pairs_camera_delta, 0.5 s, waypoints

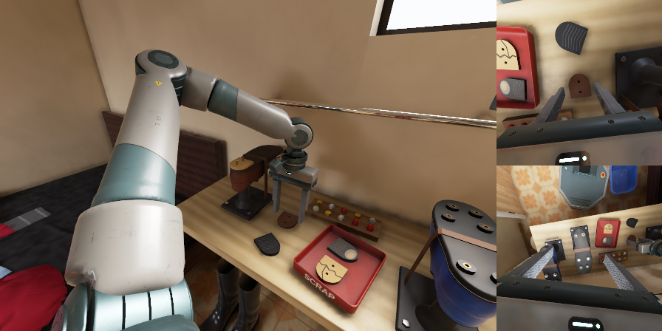R 360 -58 204, 0 90 44, -59 -35 73, 128. L 126 148 635, 0 90 44, -80 -26 53, 74. Base. Head 54 26. Camera 1210, 0 -90 -44

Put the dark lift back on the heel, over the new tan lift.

R: position x=+0 y=+0 z=+0 | L: position x=+0 y=+17 z=+9 | base forward=+0 left=+0 turn_left=+0.0
